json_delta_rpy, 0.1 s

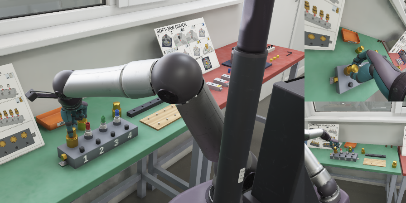R 487 306 97, -1 0 -100, 93 -36 -1, 21, tips 16 29 124, 24 65 125, 6 65 125, -10 43 56, -22 41 51. Base. Camera -397 541 644, 77 -47 -44, -51 -86 2

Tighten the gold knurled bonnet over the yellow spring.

{"arm": {"position": {"x": 0.2, "y": 0.2, "z": -0.4}, "rotation": {"roll": 0.0, "pitch": 0.0, "yaw": -11.6}, "grip": 0.07}}
